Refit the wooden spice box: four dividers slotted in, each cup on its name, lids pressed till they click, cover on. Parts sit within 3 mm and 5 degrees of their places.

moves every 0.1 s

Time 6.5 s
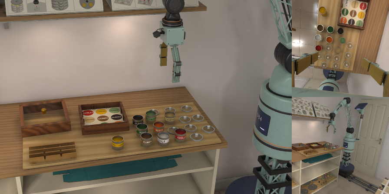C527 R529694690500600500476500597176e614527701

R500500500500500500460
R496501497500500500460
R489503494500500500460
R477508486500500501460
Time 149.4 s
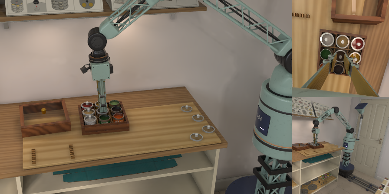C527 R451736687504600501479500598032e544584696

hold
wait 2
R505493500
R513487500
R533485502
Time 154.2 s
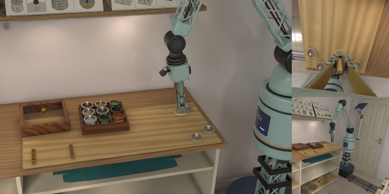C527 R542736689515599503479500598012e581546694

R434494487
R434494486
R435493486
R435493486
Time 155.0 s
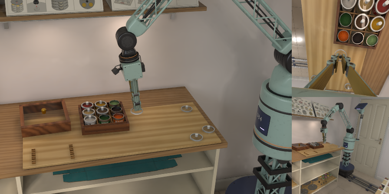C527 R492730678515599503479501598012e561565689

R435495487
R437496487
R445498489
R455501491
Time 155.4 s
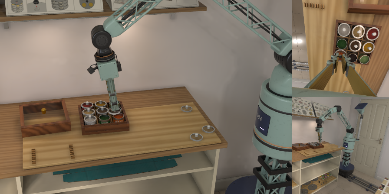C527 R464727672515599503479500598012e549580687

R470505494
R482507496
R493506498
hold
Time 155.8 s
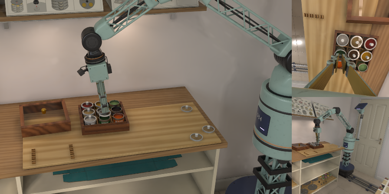C527 R455729670514599502479500598012e544586686

R500501500
hold
hold
hold
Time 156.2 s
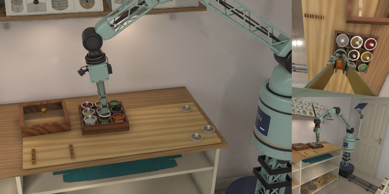C527 R455729670513599502479500598012e545586686

R500506500
R500512500
R499514500
R500511500
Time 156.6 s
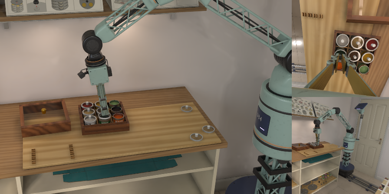C527 R455733670513599502479500598012e543588686

R500509500
R500508500
R500507500
R500509500
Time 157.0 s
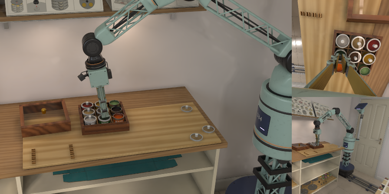C527 R455735670513599502479500598012e543589685

hold
hold
R500504500
R500501500500500500520
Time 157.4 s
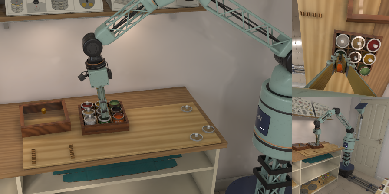C527 R455735670513599502479500598012e543589685

R500500500
hold
hold
hold
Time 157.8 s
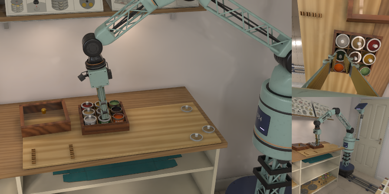C527 R455735670513599502479500598032e543589685

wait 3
R504493502
R511487505500499500500
R528486512500497500500
R544491520500495500500
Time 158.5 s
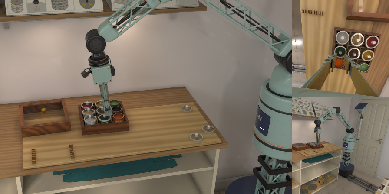C527 R460731673513599503477500597032e547583687

R557496526500493500500
R562500528500492499500
R564504528501491498500
R564504529501490498500
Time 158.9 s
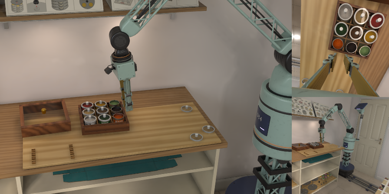C527 R484732684511599504467500594032e560566693

R564503529501489498500
R564504529501488498500
R563505528501488497500
R564505528501489497500
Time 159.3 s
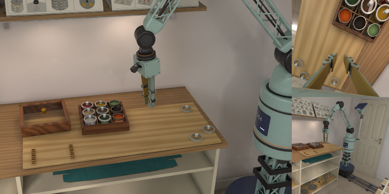C527 R511733696509599505452500588032e572554698

R563505529501489497500
R563505529501490497500
R563504529501491497500
R561505528501492498500
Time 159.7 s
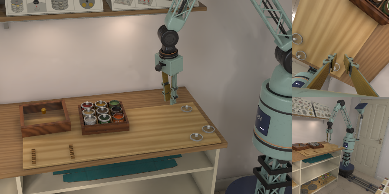C527 R537736709509599507439500580032e582545705

R554506524501494498500
R545508520501495497500
R529509513502497497500
R516509508
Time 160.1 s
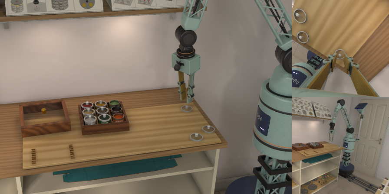C527 R556739717508599508433500575032e586542710

R506506503501499498500
hold
hold
hold
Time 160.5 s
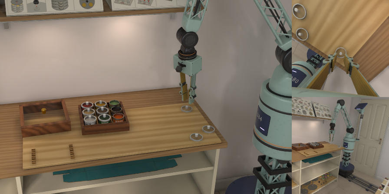C527 R558740718509599508433500574032e584543710

hold
hold
R499509500
R499518500
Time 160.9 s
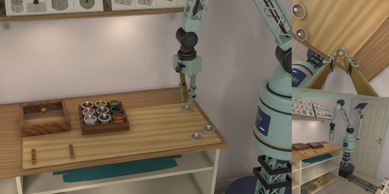C527 R557741718510599508433500574032e583544710

R498522500
R499517500500500500468
R500510500
hold
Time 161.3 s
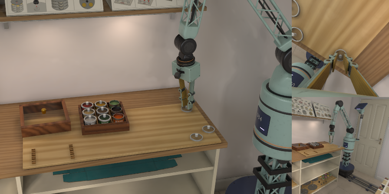C527 R557749718511599509433501574021e576550710

hold
R500500500
hold
hold
hold
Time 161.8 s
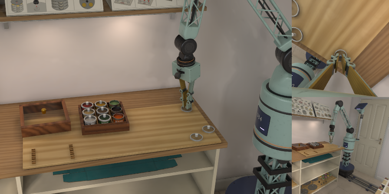C527 R557749718510599508433500574012e576550710

hold
R497493498
R491485495
R475479487
R458479480
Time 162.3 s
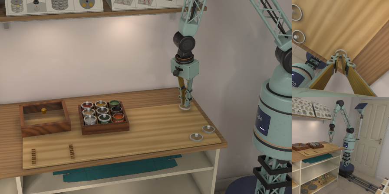C527 R552743716509599508433500574012e580547708

R446483474
R440487471500500500500
R438489469
R437489469
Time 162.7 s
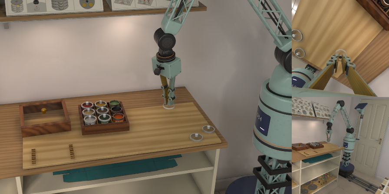C527 R532737706512599509433501574012e576550700

R438489470
R437490470
R438490469
R437490469
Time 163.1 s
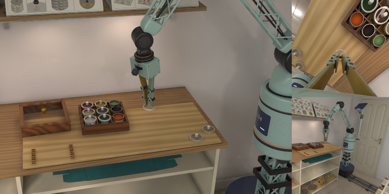C527 R504732691512599509433501574012e568557693

R438490470
R439490471
R445493474
R455498478
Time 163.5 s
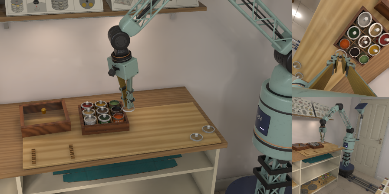C527 R480727679512599509433501574012e559568687

R470503485
R482506491
R492505497
hold
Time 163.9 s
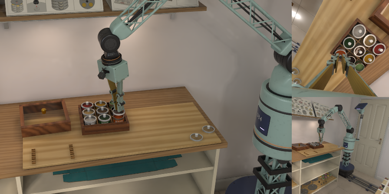C527 R471729674511599509433501574012e554574684

hold
hold
hold
R500506500
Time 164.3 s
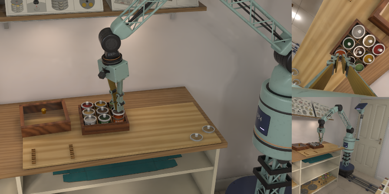C527 R471729674510599509433500574012e555573685

R500512500
R499514500
R500511500
R500509500
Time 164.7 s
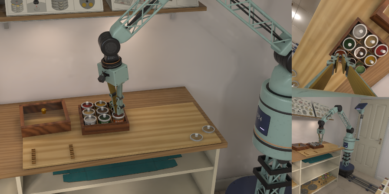C527 R471733674510599509433500574012e552576684

R500509500
R500508500
R500507500
R500507500
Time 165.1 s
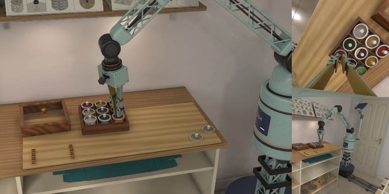C527 R471735674510599509433500574012e552577684

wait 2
R500503500
R500500500500500500520
R500499500
hold
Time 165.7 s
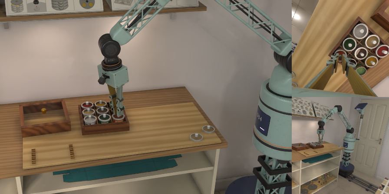C527 R471735674510599509433500574019e552577684

hold
hold
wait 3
R502492500
R506483499
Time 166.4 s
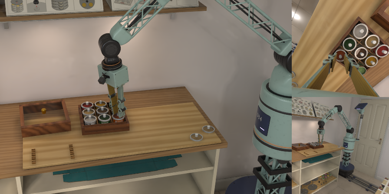C527 R471734674510599509433500574032e552576684

R521476495501499500500
R538479490501498499500
R554488485502496498500
R563499484503495497500
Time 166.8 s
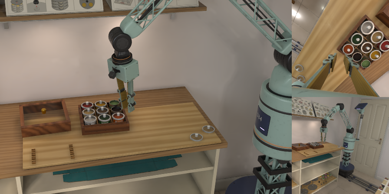C527 R485726671510599510431499572032e563564682

R567507483503495496500
R567509483503494495500
R567509483504493495500
R567509482504493495500
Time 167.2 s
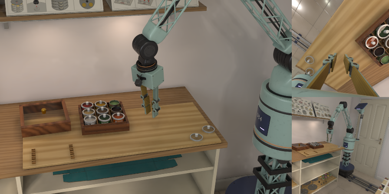C527 R512730664511598516425498566032e574556674

R568509483503494494500
R567509483503494494500
R567510483503495495500
R565509483502496495500
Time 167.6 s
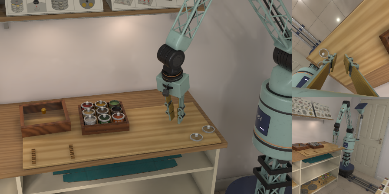C527 R540734658513597522419498558032e584551665

R557510486502496496500
R547512488501497496500
R532511491
R517510496500500496500
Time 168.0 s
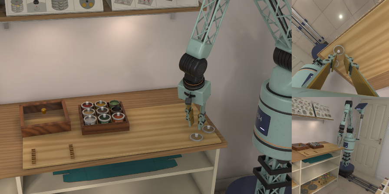C527 R560738653514596525416498554032e591549656

R506506499
R502503499
hold
hold
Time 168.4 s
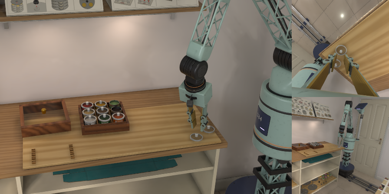C527 R562739652517595525416500555032e589551655

hold
hold
R499510500
R499518500
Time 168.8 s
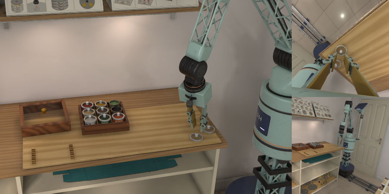C527 R562740652517595525416500555032e588552655

R499522499
R500517499500499501468
R500511500
R500505500
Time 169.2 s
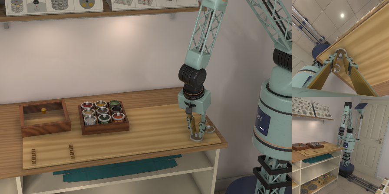C527 R562748652516595526416500554022e583557652

hold
hold
hold
hold
R497493502
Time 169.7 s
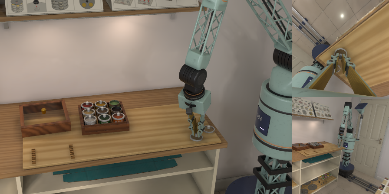C527 R562748652516595525416500554012e583557652

R491485505
R476480514
R459480523
R447484530
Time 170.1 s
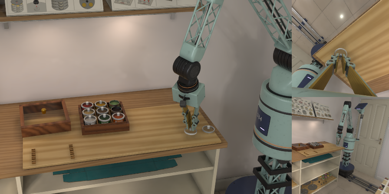C527 R552741657516596525416500554012e583553660

R442488533
R439491535
R439490535
R439490535502500502500
